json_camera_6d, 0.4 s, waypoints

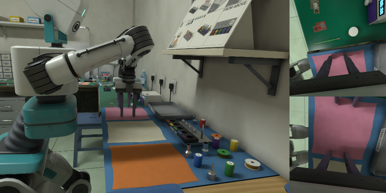R -87 92 978, -5 98 21, 98 0 22, 50. L -129 50 1163, -5 98 21, 98 0 22, 50. Base. Camera 326, 4 -98 -21
{"right": {"position": [-0.087, 0.092, 0.978], "rotation": [-0.210, -0.214, 0.954, 0.977, 0.000, 0.215], "gripper": 0.050}, "left": {"position": [-0.129, 0.050, 1.163], "rotation": [-0.215, -0.219, 0.952, 0.976, -0.003, 0.220], "gripper": 0.050}, "base": [0.000, 0.000, 0.000]}

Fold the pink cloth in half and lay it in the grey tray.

{"right": {"position": [-0.088, 0.102, 0.980], "rotation": [-0.210, -0.215, 0.954, 0.977, -0.001, 0.215], "gripper": 0.050}, "left": {"position": [-0.129, 0.059, 1.166], "rotation": [-0.215, -0.219, 0.952, 0.976, -0.004, 0.219], "gripper": 0.050}, "base": [0.000, 0.000, 0.000]}
